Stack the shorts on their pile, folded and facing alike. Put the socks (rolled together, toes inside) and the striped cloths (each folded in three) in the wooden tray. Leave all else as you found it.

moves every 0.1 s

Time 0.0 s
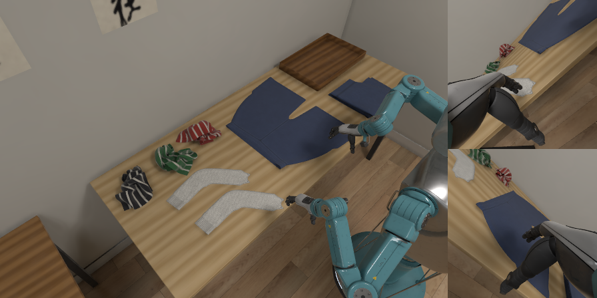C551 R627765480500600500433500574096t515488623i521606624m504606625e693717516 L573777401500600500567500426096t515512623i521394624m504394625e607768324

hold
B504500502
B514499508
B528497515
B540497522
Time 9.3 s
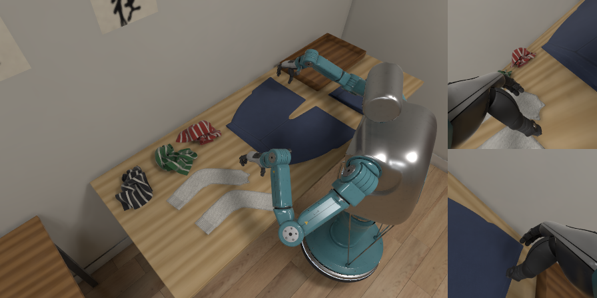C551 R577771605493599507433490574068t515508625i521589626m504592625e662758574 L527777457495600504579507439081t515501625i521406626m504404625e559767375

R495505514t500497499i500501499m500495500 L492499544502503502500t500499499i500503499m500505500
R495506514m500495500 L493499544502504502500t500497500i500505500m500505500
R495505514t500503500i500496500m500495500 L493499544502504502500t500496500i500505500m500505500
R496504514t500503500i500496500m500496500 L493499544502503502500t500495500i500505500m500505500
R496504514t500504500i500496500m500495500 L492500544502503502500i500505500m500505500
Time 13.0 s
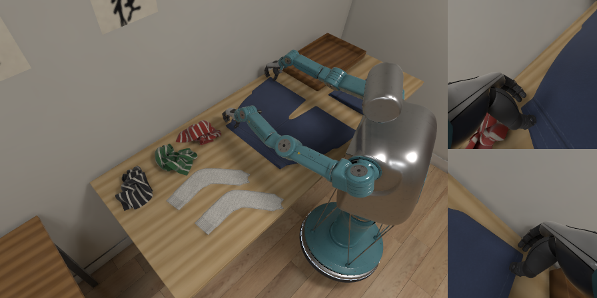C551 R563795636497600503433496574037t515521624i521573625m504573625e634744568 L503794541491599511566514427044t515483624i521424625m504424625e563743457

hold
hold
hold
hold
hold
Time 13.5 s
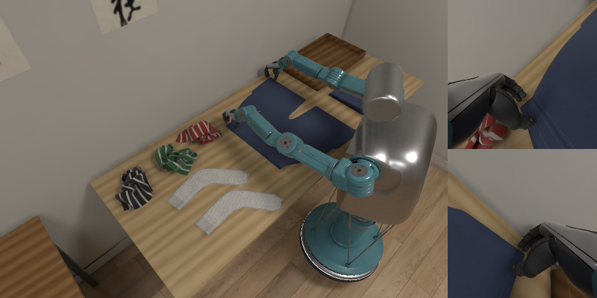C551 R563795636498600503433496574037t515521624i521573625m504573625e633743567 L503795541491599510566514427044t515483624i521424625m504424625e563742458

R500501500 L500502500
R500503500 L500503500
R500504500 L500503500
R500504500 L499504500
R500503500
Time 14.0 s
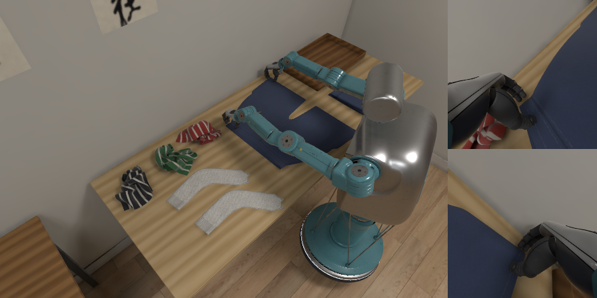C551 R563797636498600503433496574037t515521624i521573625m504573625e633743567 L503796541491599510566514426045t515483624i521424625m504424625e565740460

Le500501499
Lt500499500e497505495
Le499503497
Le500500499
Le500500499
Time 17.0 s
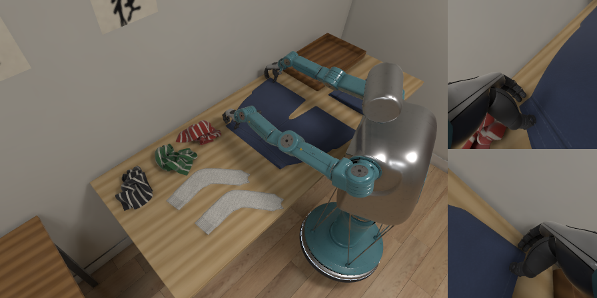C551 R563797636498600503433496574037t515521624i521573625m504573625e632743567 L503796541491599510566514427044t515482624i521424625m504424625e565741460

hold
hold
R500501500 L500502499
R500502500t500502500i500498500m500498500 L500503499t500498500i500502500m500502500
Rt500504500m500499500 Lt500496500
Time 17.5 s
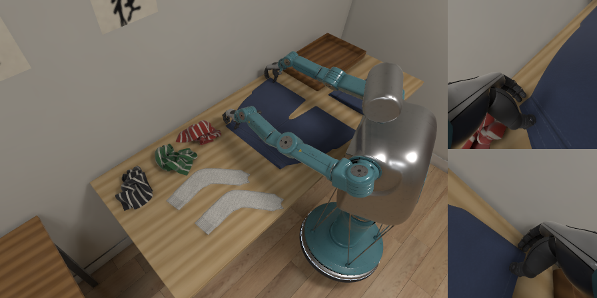C551 R563797636498600503433496574036t515521624i521572625m504572625e632743567 L503796541491599510566514427042t515482624i521425625m504425625e563742458

Rt500501500i500499500m500499500 Lt500499500
Rt500505500i500498500m500499500 Lt500495500i500502500m500501500
Rt501511498i500494499m500496499 Lt501489498i500506499m500503499
Rt501520495i500488497m500493498 Lt500499500i501500500m500501500e500498500
Rt502521494i500487497m500492498 Lt500492499i500505500m500504500
Rt501511497i500493498m500495499 Lt500503501i500499501m500500501
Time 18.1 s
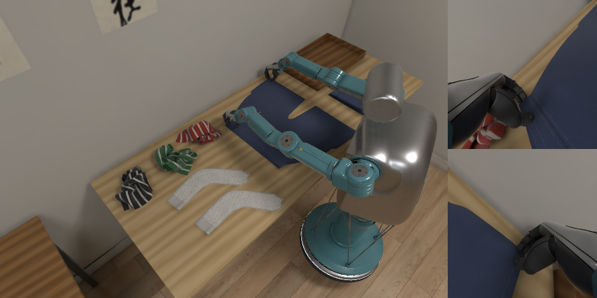C551 R563797636498600503433496574010t516539620i521561623m504566623e632743567 L503796541491599510566514426033t516476624i521428625m504428625e563741458

Rt500500501i500499501m500498501 Lt500499500i500501500m499500500
Rt498482505i500511503m500506502 Lt500494499i500503499m500502499
Lt500495499
Lt500498500i500501500m500501500
Rt500493501
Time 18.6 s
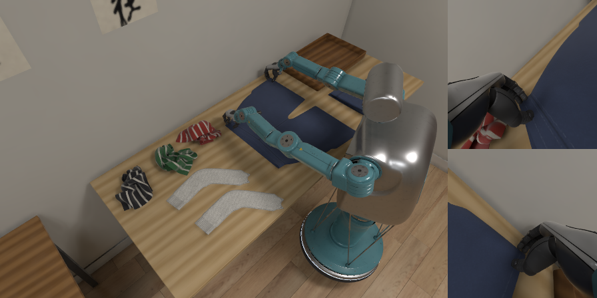C551 R563797636497600503433496574026t515527624i521568625m504569625e632743567 L503796541491599510566514427026t516473623i521432624m504430624e563741458

Rt500495500 Lt499501501
Rt500495500
R500500500t500501500i500498500m500497500 L500500500t499499500i500501500m500501500
Rt500504500m500499500 L500501500t500491498i500506499m500504499
Rt501516497i500491498m500496499 Lt501483495i500511497m500507498
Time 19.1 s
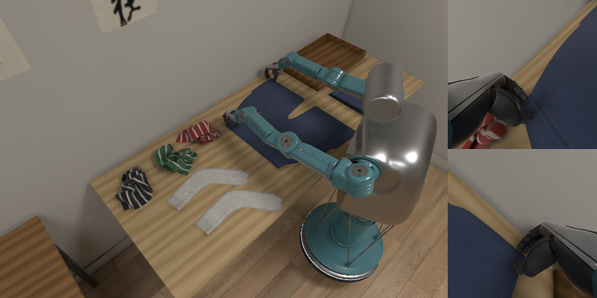C551 R563797636498600503433496574029t515525624i521568625m504569625e632743567 L504796541491599510566514427027t516473624i521432625m504430625e563741458

Rt500502500i500498500m500498500 Lt501483495i499511497
Rt501507498i500494498m500496499 Lt501490497i500506499m500504499
Rt501510497i500492498m500494499 Lt500500501i500500501m500501501
Rt501514495i500490497m500494498 Lt499504502m500501501
R500501500t501515495i500490497m500494498 Lt498514505i500493503m500498502
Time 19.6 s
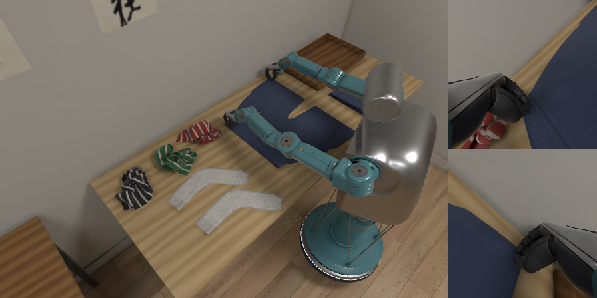C551 R563797636498600503433496574003t516541620i521556622m504562624e632743567 L503796541491599510566514427005t516459621i521441623m504437624e563741458

Rt501512496i499492498m500494499 Lt499511503i500496502m500500501
Rt501508497 L500501500t500504502m500499501
Rt499489505i500506503m500504503 Lt500494499i500503499m500502499
Rt499486506i501507503 Lt500495499
Rt499489505i501506502m500503502 Lt500498500i500502500m500501500
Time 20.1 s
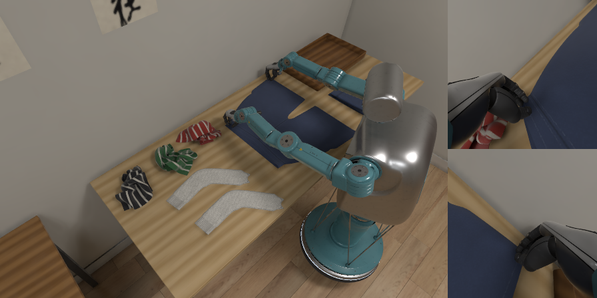C551 R563797636498600503433496574006t515538623i521559625m504560625e632743567 L503797541491599510566514427010t515463623i521439624m504437624e563741458

Ri500501501 Lt501496499i500503499m500502500
Rt500500501 Lt501491497i500506498m500503499
R500502500t501503500i500499500 L500501500t502482493i499512496m500507498
Rt501507498i500496498m500498499 Lt502481492i499512496m500507498e496499496
Rt501514495i500492497m500496498 L500501499t503480490i499514494m501508497
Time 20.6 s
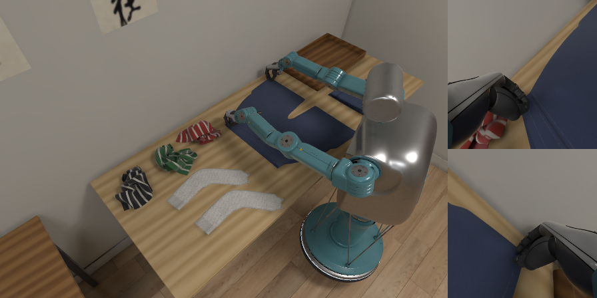C551 R563797636497600503433496574007t515537624i521559625m504560625e632743567 L504797541491599510566514426000t516453620i520445623m504443623e563741458

Rt502518493i500489496m500494497 L500501499t503480490i500516493m501506498
Rt502517493i499490496m500494498 Lt503482491i500516493
Rt502514494i499491496 Lt500512505i500497502m499497503
Rt502512495 Lt500508503i497497501
Rt504521489i499484493m500494498 Lt501498500i498504499m500500501
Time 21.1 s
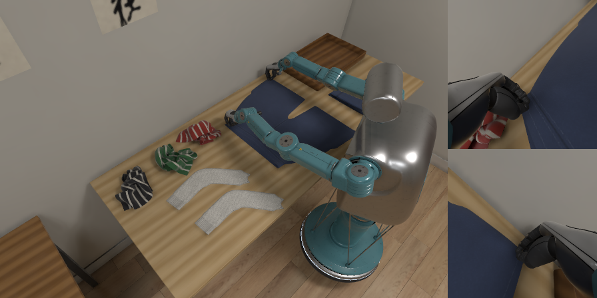C551 R563798636498600503433496574000t515547621i521555624m504554623e632743567 L504797540491599510566514426000t515456622i522444625m504444624e561742456

R501501500t505523487i499482492m500494497 Lt500501502i500503501m500503501
Rt505523487m500493497 Lt500502502i500501501
Rt505523487i499481491 L500501500t500502502i500503500m500504500
R499500500 Lt500498501i500505500m500505500
Rt501492505i498501502m500499502 Lm500505500
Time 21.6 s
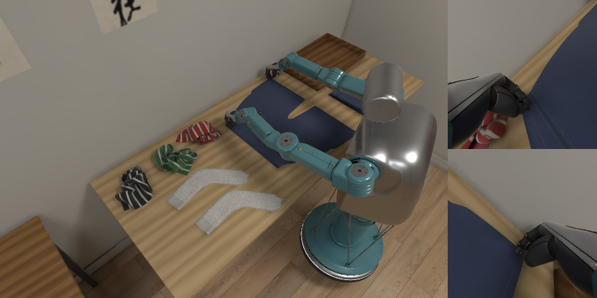C551 R563798636498600503433496574000t514552619i524551623m504553623e633744567 L504797540491599510566514427000t515456624i521446625m504447625e562742456

Rt501491506 Lt500497500i500506499m500505500
Ri498501502m501498502 Lt501494497i499508497m500503498
Rt502497502i499496500m501496500 Lt503479491i498517493m501507496
Rt502498502m500495500 Lt504467483i497524488m501511493
Ri499494499m500494500 Lt505466481i495524487m501511493
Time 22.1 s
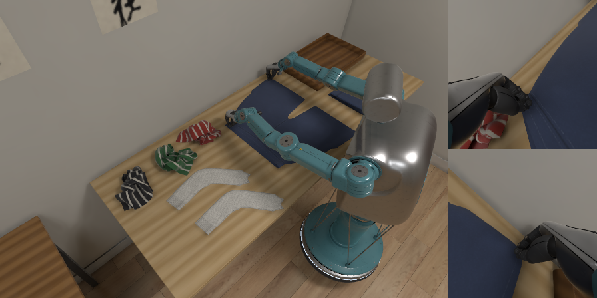C551 R563797636497600503433496574000t513549623i522552626m504552626e632743567 L504797540491599510566514427000t515451623i525453624m505452625e562742456

Rt502503498i498493497m500496498 Lt505470483i494519490
R500500500500500500500t504520492i497482493m501490495 Li496520489m501511494
Rt506532483i496474487m502486492
Rt507533482i496473486m502485492 L500500500t506472484
hold
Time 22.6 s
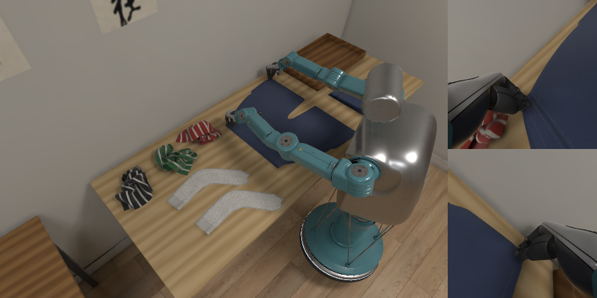C551 R563797636497600503433496574000t512551623i521548625m502550626e633744567 L504797540491599510566514427000t514449622i522453624m505451624e561742456

Rt507532482m503485492
hold
R500501500
R500503500
R501503500499500500500m503486492 L499501500
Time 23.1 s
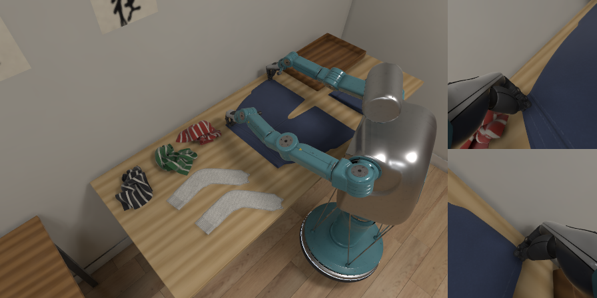C551 R563797636497600503433496574000t513551623i522547625m502549626e633744567 L504797540491599510566514427000t514450622i522453624m505451625e561742456

hold
L500501500
hold
hold
hold
hold
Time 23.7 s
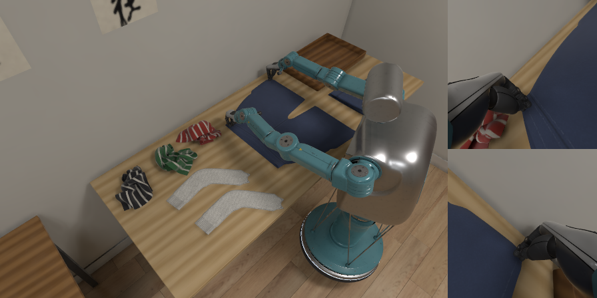C551 R563797636497600503433496574000t513551623i522547625m504549626e632743567 L504797540491599510566514426000t514449622i522453624m505451625e561742456

R500500499 L500498500
R501497499t506527486i496481490m501488493 L500495499t505476487i497517491m500510495
R501494499t503509495i498493496m501496496 L500493499t503494496i498504497m500501498
R501493499t502497501i499500500m500499499 L501493499t501506501i500497500m499498500
R501495499t501488501i500507500m499505499 L501495499t501515502i500490501m498491501
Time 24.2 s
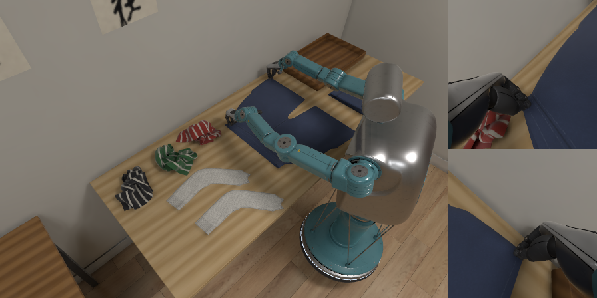C551 R564795636497600503433496574000t513551623i522548625m504551626e634745568 L504795540491599510566514427000t514450622i522452624m505450624e559742454

R501498499500500499500t502490501i499504500m500501499 L501498499499500499500t501511502i500494501m499496501
R501499498t502485502i500511502m500507500 L502499500t501517503i501489502m499490502
R501499498t502489503i500505501m500502500 L502499500499500499500t500514503i501492502m499493502
R502499498499500500500t502483503i501511502m500508501 L501499499t500520503i502487502m499488502
R501499498t501492501i500503500m500502500 L501498499499500499500t500507501i500496501m499497501
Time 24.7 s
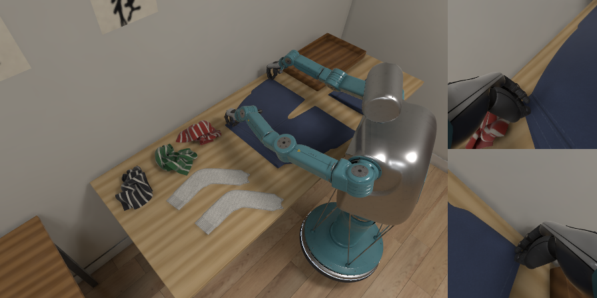C551 R564794635498600502433497574002t515539624i522556626m504556625e636746568 L505794540492599509567512426009t514464623i523441626m504440626e559741454

R501499498t500491500i500507500m500507500 L501499499499500499500t501508500i499493500m500493500
R501499498t500498500i499501499m500502499 L502499500499500499500t501503500i499497500m500498500
R501499498500500499500t501494501i499506500m500507500 L502499500499500499500t501508501i499492500m501493500
R501499498t501498500i499502500m500502500 L501499499498500499500t500503501i499498500m500498500
R501499498499500500500t500493500i500508500m500507500 L501499499t501506500i499494499m501494499
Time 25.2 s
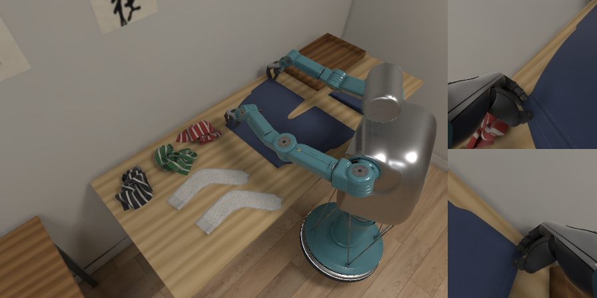C551 R565794634499600502433498574018t515530624i521563625m504564625e637748569 L505793539494600507567509426026t514474624i522432626m504433626e559740454

R502500498499500500500t500498500i500502500m500501500 L501499499499500499500t501501500i499499499m500499499
R501499498t500493500i500506500m500506500 L501499499499500499500t501506500i500494500m500494500
R501499498t500498500i500502500m500502500 L501499499499500499500t500502500i500498500m500498500
R501499498t500493500i500507500m500507500 L501499499499500499500t500507500i500493500m500492500
R501500498499500499500t500498500i500502500m500502500 L501499499499500499500t500502500i500498500m500498500
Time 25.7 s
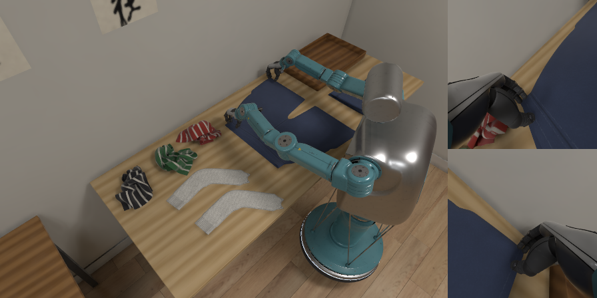C551 R565793633499600501433498574030t515524624i521570625m504569625e639749569 L506793538496600505567507426036t515479624i521427625m504427625e559739455

R501499498t500493500i500506500m500507500 L501499499499500499500t500507500i500494500m500493500
R501499498t500498500i500501500m500502500 L501499499499500499500t500502500i500498500m500498500
R502499498t500493500i500507500m500507500 L501499499499500499500t500507500i500493500m500493500
Rt500489500i500511500m500510500 L502499500499500499500t500511500i500489500m500490500
Rt500484500i500516500m500515500 Lt500513500i500488500m500488500
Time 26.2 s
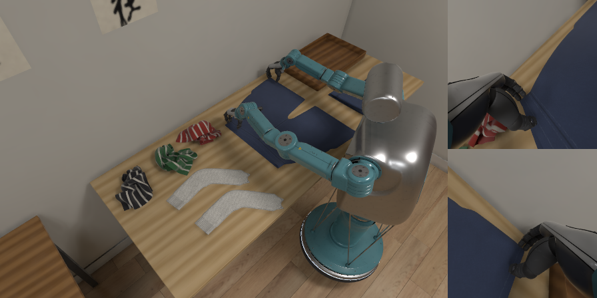C551 R566793632500600500433499574048t515516624i521578626m504579625e640750570 L507792538497600503567504426054t515487624i521418626m504418625e560738456

hold
Li500496500
hold
hold
R501503497 L501504499499500499500
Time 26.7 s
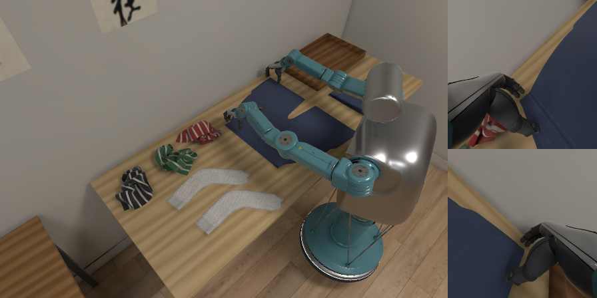C551 R566793632500600500433500574072t515503624i521590625m504590625e640750570 L507792538498600503567504426072t515497624i521410626m504410625e560738456

R502507495 L502508498498500499500
R504509495 L503509497498500499500
R503508495 L503509497498500499500
R502507497 L501507498
R501505499 L501506500
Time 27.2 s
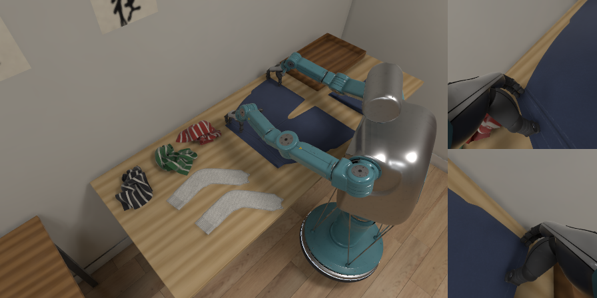C551 R567796629500600500433499574072t515503624i521590625m504590625e643754570 L508796537500600500567500426072t515497624i521410626m504410625e561739457

R500505500 L500505500
R500504500 L500505500
R500503500
Rm500501500
Rt501500500 Lm501499500
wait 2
Rt501503500i500499500m500499500 Lt501496501i500501500m500501501
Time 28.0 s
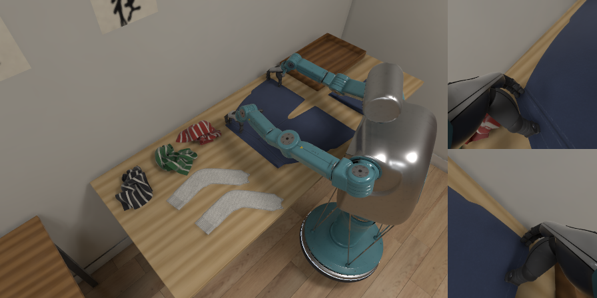C551 R568797629499600501433499574072t515503624i521590625m504590625e643754569 L508797537499600500567501426073t515497624i521410626m504410625e562739458

Rt501509500i500495500m500497500 Lt501491500i500504500m500503500
Rt501515500i500491500m500495500 Lt501485500i500508500m500505500
Rt501515500i500491500m500494500 Lt501483499i500510500m500506500
Rt500515499i500491500m500493500 L500504499t501480498i500513499m500508499
Rt500509499m500494499 Lt500487499i500509500m500507500
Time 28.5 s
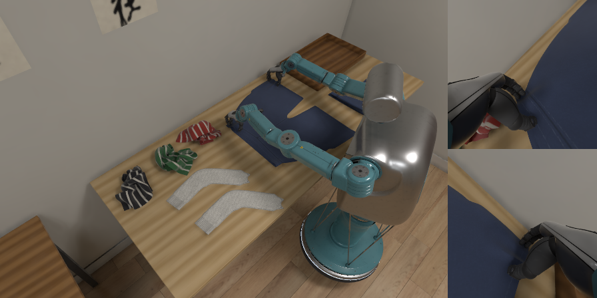C551 R568797629500600500433499574051t516516624i521581625m504584625e643754569 L508797537499600500567501426050t516482624i521419625m504416625e562740458

Rt500505500m500496500 Lt500494500i500505500
Rt500497500i500501500m500499500 Lt499504501i500499500m500500501
Rt499492501i500505500m500503501 Lt499511501i500495500m500496501
Rt499490501i500506500 Lt499513501i500494500
Rt499490500i500506500m500504500 Lt499513500i500494500m500495500
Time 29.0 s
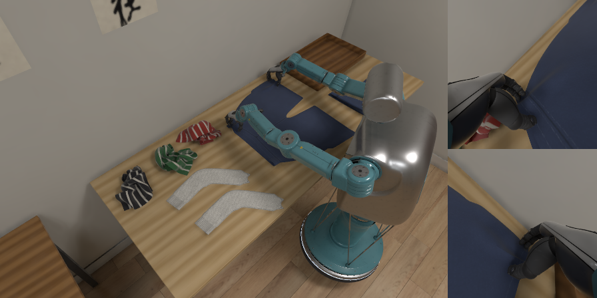C551 R567797629499600500433499574055t515513625i521583626m504583625e643754569 L508797537499600500567501426053t515486625i521418625m504418625e562740458

Rt500492500i500503500 Lt499511500i500495500m500496500
Rt500494499i500501500 Lt499508499
Rt500495500 Lt500506500i500497500m500498501
Rt500503500i500499500 Lt500497500i500501500m500500501
Rt500512500i500494500m500497500 Lt501487500i500507500m500503500
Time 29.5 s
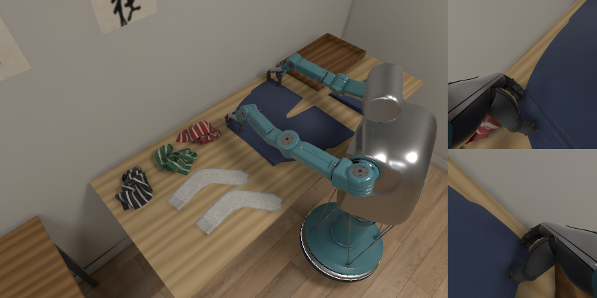C551 R567797629499600500433499574062t515507624i521584626m504585625e643754569 L508797537499600500567501426063t515493624i521415625m504416625e562740458

Rt501521498i500488499m500494500 Lt501477498i500513499m500506499
Rt502527496i500485498m500491499 Lt502472496i499517499m500509499
Rt502523496i499486498m500490499 Lt502477495i499516498m500510499
Rt500511498i500492499m500492499 Lt500489498i500510499m500508500
Rt499502500i500497500 Lt500499500i500504499m500504500
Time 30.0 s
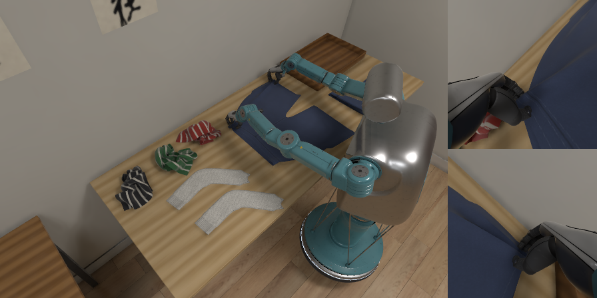C551 R567798629499600500433499574022t517534622i521568624m504573624e643754569 L508797537499600500567501426018t517464621i521433624m504429624e562740458

Rt499492502i500503501m500500501 Lt499510503i500497501m500498501
Rt498485502i500508501m500504501 Lt499517503i500491501m500494501
Rt498483502i500509501m500505501 Lt499518503i500490502m500493502
Rt499485502i500508501m500505501 Lt499516502i501490501m500494502
Rt499488501i500506500m500504501 Lt499512501i501493500m500495501
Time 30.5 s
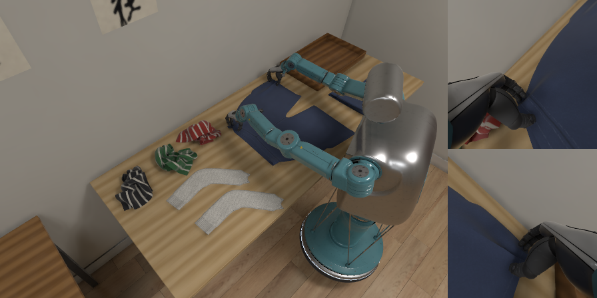C551 R567797629499600501433499574045t515518624i521578625m504577625e643754569 L508797537499600500567501426045t515482624i521423625m504423625e562740458

Rt499491501i500504500m500503501 Lt499509500i501494500
Rt499493500i500501500 Lt500507500i500496500
Rt500503500i500499500m501500500 Lt500499500i500499500m500499500
Rt501514498i500493499m500497499 Lt501488499i499506500m500503500
Rt502523496i500488498m500493498 Lt502477497i499513499m500506499
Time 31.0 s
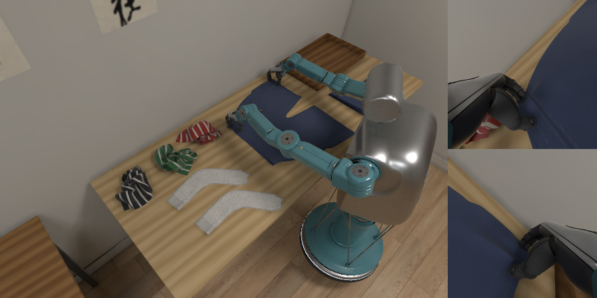C551 R568797629500600500433499574047t515516624i521578625m504578625e643754569 L508797537499600500567501426049t515485624i521420625m504421625e562740458

Rt502529493i500483497m500491498 Lt503469493i499519497m500510498
Rt502524493i500485497m500491498 Lt503471491i500520496m500511498
Rt500512498i500492499m500494500 Lt501485495i500513497m500509499
Rt499501501i500498500m500496500 Lt500496499i500506499m500504500
Rt499494503i500502501m500498501 Lt499508503i500499500m500498501
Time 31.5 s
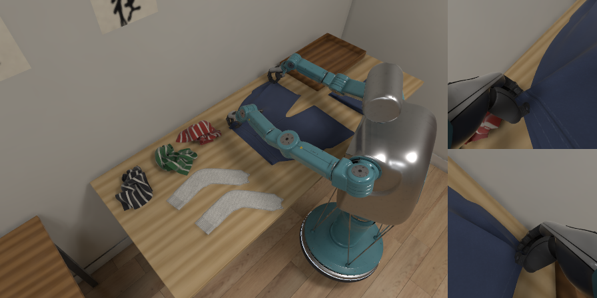C551 R567798629499600500433499574008t517542620i521562623m504567623e643754569 L508797537499600500567501426006t517457619i521438623m504435623e562740458

Rt499493503i500502501m500498501 Lt498518505i500493502m500494502
Rt499493503i500502502 Lt498521505i500490502m500494502
Rt499494503i500502502 Lt498519503i500490502m500494502
Rt499495502 Lt499514502i500492502m499495502
Lt499510501i500494501
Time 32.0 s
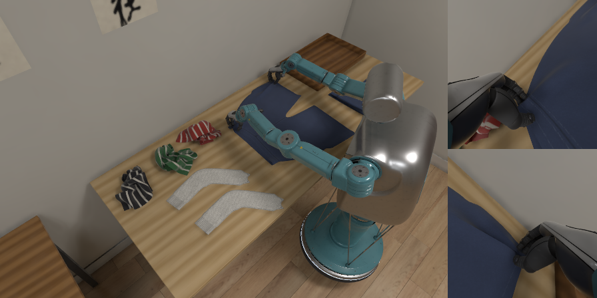C551 R567797629499600501433499574014t516536623i521565625m504566624e643754569 L508797537499600500567501426037t515480624i521428625m504428625e562740458

Rt499496501 Li500495501
Lm500498501
Rt499495501i500501500 Lt501501500
Rm500499501 Lt501496500i500502500m500501500
Lt501490499i500506499m500503499
Lt501485498i500510498m500504499
Lt501485497i500510498m500505499
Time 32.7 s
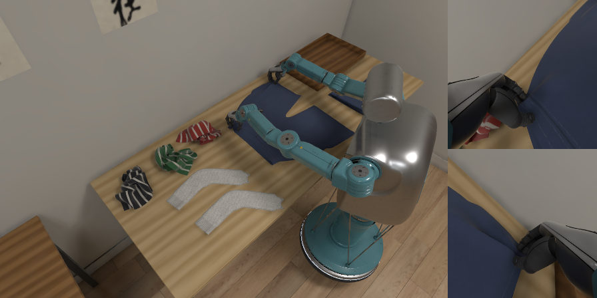C551 R567797629499600501433499574016t516534623i521565625m504565625e643754569 L508797537499600500567501426030t515475624i521431625m504430625e562740458

Li500508498m500504499
Lt501496499i500504499m500503500
Lt500501501i500501500
Lt500504502i500499501m500500501
Lt500504502
Rt499496501 Lt500504501
Lm500500501
hold
Li500499501
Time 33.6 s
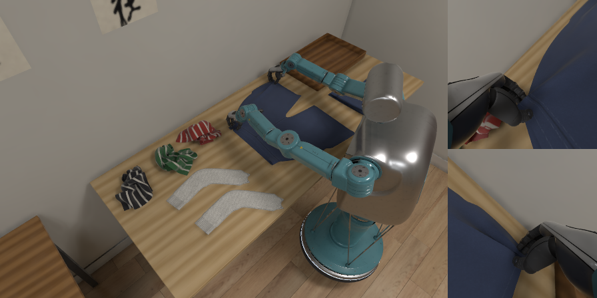C551 R567797629499600501433499574016t516534623i521565625m504565625e643754569 L508797537499600500567501426020t515470623i521436625m504435625e562740458

Rt500501500i500498499m500499499 Lt500502501
Rt500505499i500495499m500498499 Lt500504501i500497501m500498501
Rt500505499 Lt500505501i500495501m500496501
Rt500505499i500496499m500498499 Li500494500
Lt500505500i500494500m500495500
Rt500501500i500499500m500499500 Lt500505500
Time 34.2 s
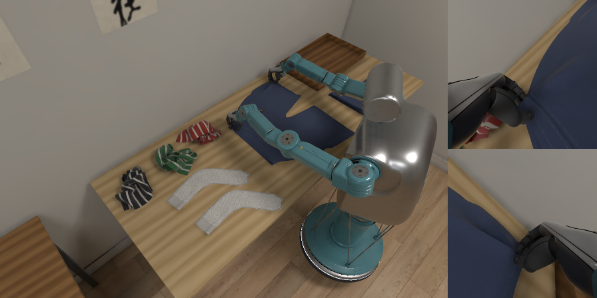C551 R568797629499600500433499574009t516538622i521561624m504563624e643754569 L508797537499600500567501426028t515474624i521431625m504432625e562740458

Rt500499501i500501501 Li500496501
Rt499498501 Lt500503501m500497501
Rt500502500i500499500m500499500 Lt500500501i500499500m500499500
Rm500498500 Lt501489498i500506498m500503499
Rt499500500i500499500m500499500 Lt502480495i500512497m500507499
Rt499499500 Lt502476492i500515496m500508498
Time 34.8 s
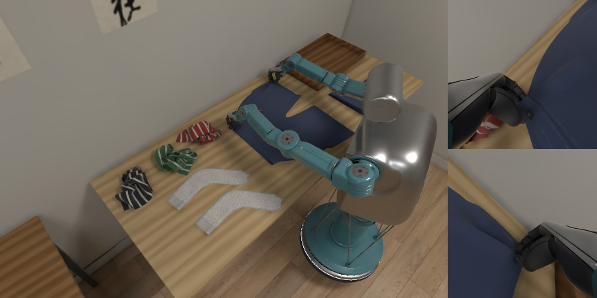C551 R567797629499600500433499574009t516538623i521561625m504562625e643754569 L508797537499600500567501426019t516468623i521435624m504433624e562740458

Rt500503500i500498500m500498500 Lt503475490i499517495m500509498
Rt500503499i500498499 Lt501485494m500507498
Rt500509497i500494498m500496499 Lt501485494i499512496
Rt501512496i499493498m500495499 Lm501506499
Rt501516494i499490497m500494498 Lt502482492i500515495m501507498
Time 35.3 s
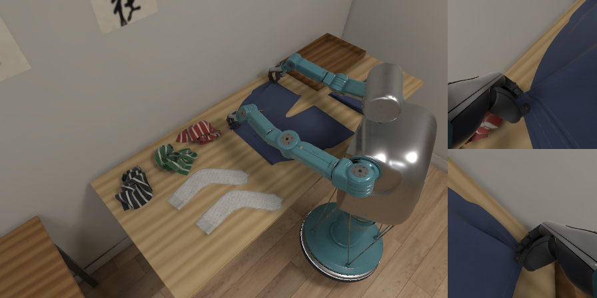C551 R567797629499600500433499574003t516541622i521558624m504559624e643754569 L508797537499600500567501426003t516458620i520440623m504439623e562740458

Rt501516494i499490497
Rt502520491i500486494m500493497 Lt502479490i500518493m500509497
Lt502478490i499518493
Rt503522489i499484493m501492496 Lt502477489i498519493m500509497
Lt502476488i498519492m500509496
Rt503526487i498482492m501491496 L499503499t502475487i499520491m501510496
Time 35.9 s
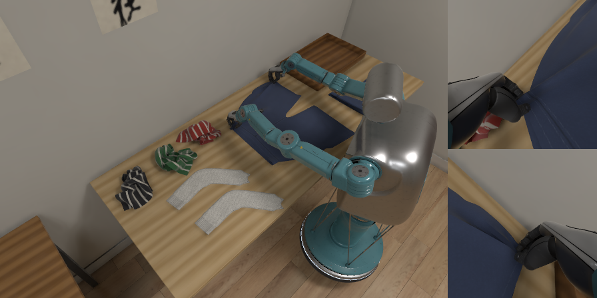C551 R567797629499600501433499574000t516543622i521558624m504558624e643754569 L508797537499600500567501426002t517458621i519441624m504441624e562740458

Rt503527486i499481492m500490496 Li500521491
Ri500480491
hold
Rt505528486i502479491m501490496 Lt504474487
Rt505528485 Lm500509496
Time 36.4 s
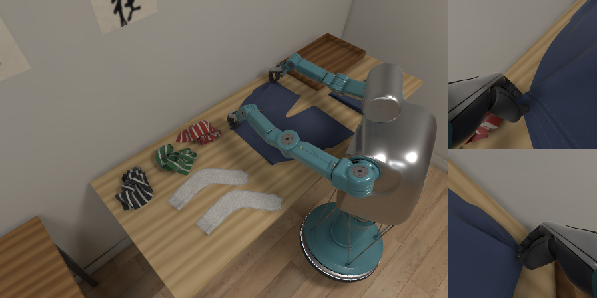C551 R567797629499600501433499574000t516543622i520558624m504557624e643754569 L508797537499600500567501426001t516458621i516442624m505442624e562740458

hold
R500504500499500499500m500489495 L499503499
hold
hold
Ri498479490
R500503500t503529484
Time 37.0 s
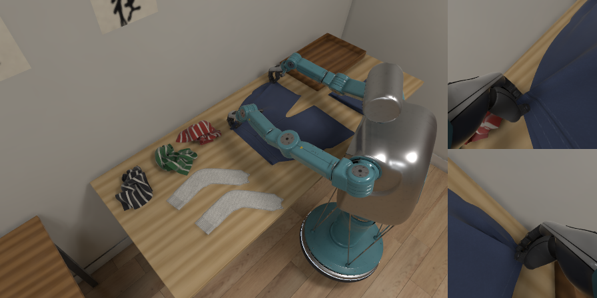C551 R567797629499600500433500574000t516543622i520558625m503556624e643754569 L508797537499600500567501426001t516458621i516441624m504442624e562740458

R501500499 L499499498
R502495499 L500495497
R502491499 L501492497m501510496e489496489
R502489498 L501489497i503521491e489494490
R504486495502500502500 L503487496502500501500
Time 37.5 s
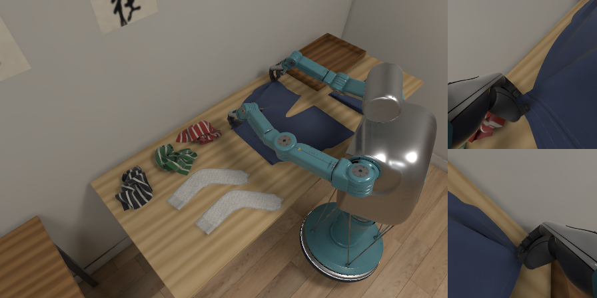C551 R568793628500600500433500574000t516543622i519558625m503555624e644754570 L509793536499600500567501426001t516458622i516441624m504443624e558739454

R507484492504500503500 L505486493503500502500i504521491
R509482491504500504500 L506486491504500504500
R509482490504500504500 L507485491505500504500
R509483490504500504500t504528485 L507486492505500503500
R509483490504500503500 L507486492504500503500i503522491
